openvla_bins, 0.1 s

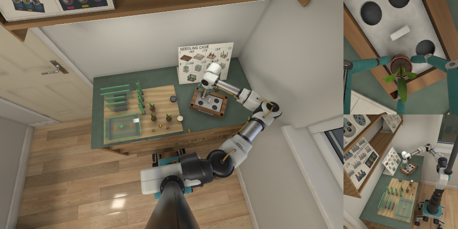R 257 -157 1109, 1 36 93, -98 17 -6, 45, tips 0 -29 199, 26 15 200, -24 15 199. Base. Camera 1033, 0 -36 -93

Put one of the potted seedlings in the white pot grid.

128 128 128 128 128 128 74 128 127 128 129 129 128 126 129 128 128 128 128
